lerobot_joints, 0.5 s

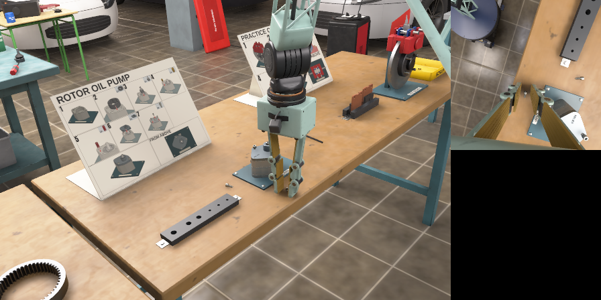R joints 29 49 110 0 21 49, 667 -355 25, 0 0 -100, 98 21 0, 28. Torso joints 164. Base. Camera 60 378 644, 66 -58 -47, -68 -73 -6
{"j1.pos": 29.1, "j2.pos": 48.9, "j3.pos": 110.0, "j4.pos": 0.0, "j5.pos": 21.2, "j6.pos": 48.9, "grip.pos": 16, "t1.pos": 164.4, "forward.pos": 0.0, "left.pos": 0.0, "turn_left.pos": 0.0}

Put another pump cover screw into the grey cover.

{"j1.pos": 29.1, "j2.pos": 48.9, "j3.pos": 109.9, "j4.pos": 0.0, "j5.pos": 21.3, "j6.pos": 49.0, "grip.pos": 0, "t1.pos": 164.4, "forward.pos": 0.0, "left.pos": 0.1, "turn_left.pos": 0.0}
